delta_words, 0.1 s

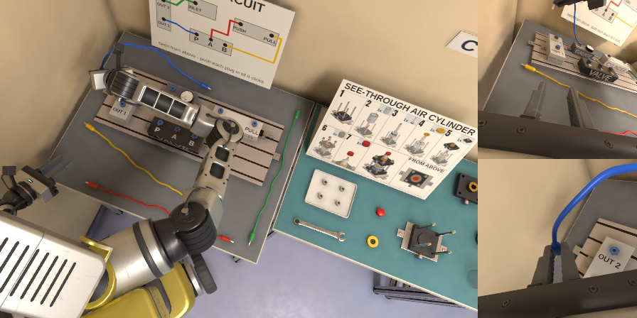R -344 1006 582, -52 66 55, 86 36 37, 12. L -444 1073 319, 54 35 76, 84 -21 -50, 33. Base. Camera 1182, 6 95 30, 100 -6 0

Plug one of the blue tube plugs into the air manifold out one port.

R right 20 down 27 near 25 tipaway 8 ccw 9 tipright 6 close 12 L right 0 B500500500
